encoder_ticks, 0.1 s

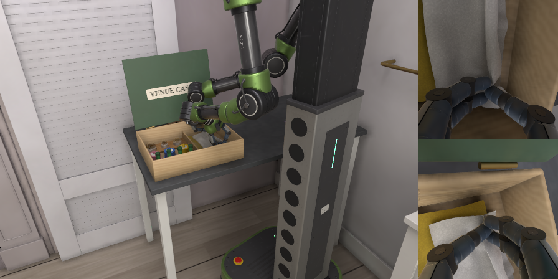R joints -50 21 54 -14 -62 157, 454 84 59, 14 -59 -80, -35 -78 52, 0, tips 0 -5 145, 12 4 146, -12 4 147. L joints 10 -21 96 56 -100 63, 279 114 60, -3 -36 -93, -22 -91 36, 0, tips 0 5 142, 12 -5 144, -12 -7 145. Torso joints 788. Base. Camera -668 861 715, 72 -51 -46, -60 -80 -4
1478,2292,2667,1887,1348,3830,0,0,-5,145,12,4,146,-12,4,147,2157,1811,3143,2690,910,2770,0,0,5,142,12,-5,144,-12,-7,145,788,0,0,2048

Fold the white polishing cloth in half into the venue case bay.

1479,2290,2667,1886,1351,3830,0,0,26,125,12,-19,132,-12,-22,132,2152,1811,3140,2691,916,2770,0,0,-17,128,12,13,134,-12,12,134,788,0,0,2048
